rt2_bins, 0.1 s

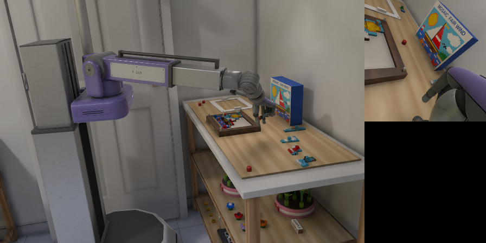R 715 -178 89, 0 1 -100, 70 71 1, 11, tips 15 26 121, 15 69 123, 6 36 86, -8 31 78, -18 32 70. Base. Camera 384 -1516 582, 0 95 -33, 100 -3 -8

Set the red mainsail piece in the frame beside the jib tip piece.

0 140 112 128 128 128 105 224 128 128 128 128 128 128 128 128 128 128 128 128 128 128 128 128 128 128
